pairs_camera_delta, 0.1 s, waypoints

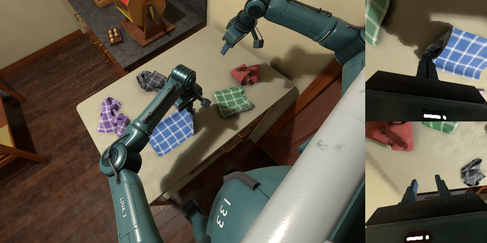R 182 -295 684, -15 19 97, -72 66 -24, 45. L 27 -53 708, 11 39 91, -77 61 -17, 3. Base. Camera 1505, -9 -43 -90

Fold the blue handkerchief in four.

R: position x=+0 y=+1 z=+0 rotation rx=-0.1 ry=+0.3 rz=+0.0 | L: position x=-14 y=+1 z=-18 rotation rx=+1.3 ry=+1.4 rz=-0.8 grip=-2 | base forward=+0 left=+1 turn_left=+0.0
